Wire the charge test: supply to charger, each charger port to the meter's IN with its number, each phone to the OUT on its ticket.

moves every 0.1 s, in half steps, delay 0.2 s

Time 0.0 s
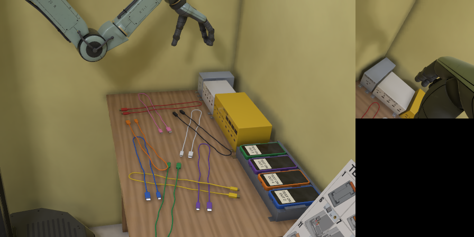C530 R518634636500600500595500533115t519487648i527625649m505626650r484626645e428627593

hold
Rm500498500
Ri497500500m500477498r500488501
Ri495500500m501448482r500451492
Ri493500499m502436455r502430465
Rm502454450r503441438
Rm502481465r503473446
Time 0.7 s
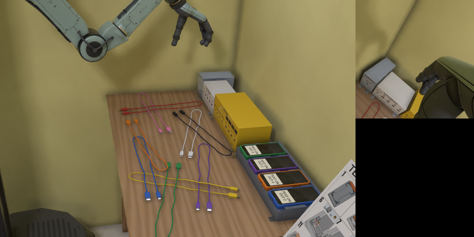C530 R518634636500600500595500533098t519487648i523624649m506584639r483591643e428627593

Rr501495471
Rm500499493r500500491
Ri500501500m500500494
R498512496t500503501i500497500m500500496r500500499
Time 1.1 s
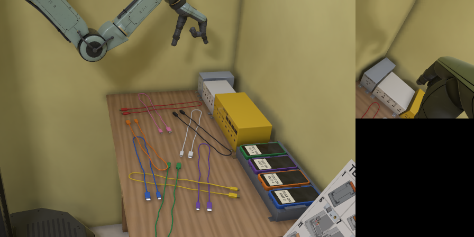C530 R518634636500600500595500533081t520487647i520621650m508553595r486548581e428627593

R495528491502498499500t500507501i500493500
R491550482504496498500t500510501i500491500
R489572474504494500500t500511500i500491500
R486592469506492499500t500510500i500490500
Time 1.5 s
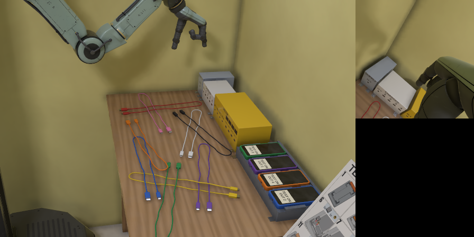C530 R517640634501600501594499534070t520494649i520613650m508553590r486548580e424630590

R483604464506492499500t500510500i500490498
R482610462506492499500t500510500i500489492
R480612463508492498500t500510495i501490486
R480612463507492496500t501511488i502491483
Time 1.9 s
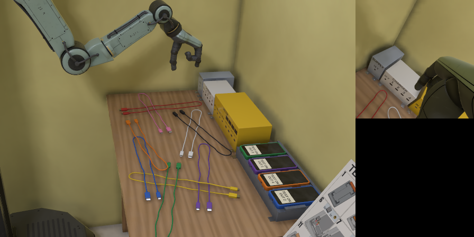C530 R514659628501600505592497539053t520505649i520601649m508553590r486548580e415636583

R483610464507492496500t501510484i502492489
R485600467506494499500t501507486i501491495
R487590471504494500500t501507491i501490499
R489578479504494498500t501508496i501489500
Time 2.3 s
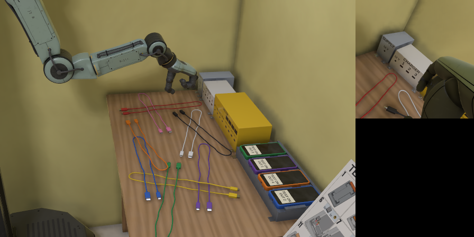C530 R510684620502599510589494545032t521520635i522588631m508553590r486548580e403641576

R493564486t500510498i501489500
R495550491502500499500i501495500
R497536495t501506500i501495500
R499520498t501506500
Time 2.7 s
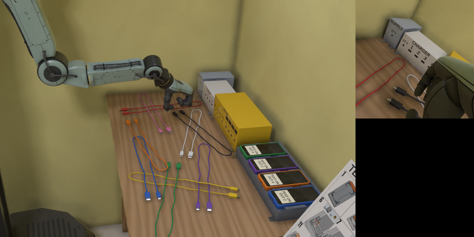C530 R508700616502599513588492548015t522530629i524575631m508553590r486548580e399642573

Rt500508500i500497500
Rt500500499i500496499m500500499
Rt501507496i502489495m500500497r500501497
Rt500499500i500500499m500500501r500501500
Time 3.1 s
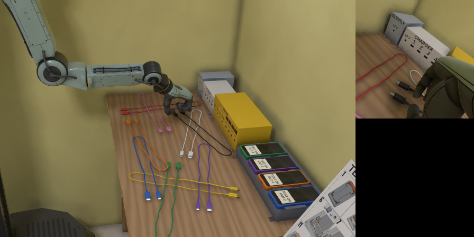C530 R508704615502599513588492547004t522538629i524571631m508553589r486548580e398642573

Rt500502501i500503501m500500501r500500501
Rt500501502i499506503
Rt500505498i500495498m500500498r500500499
Rt500502500i500501500m500500501r500499500
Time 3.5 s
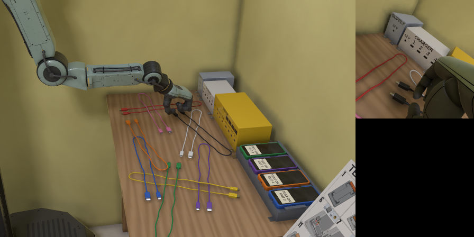C530 R508704615502599513588492547002t523540629i525570630m508552589r486549580e398642573

Ri500502501m500500501r500500501
R500504500500502500500t499498501i499505501m500500501r500500501
R502510504501510502500i499503501
R501516506499516503500
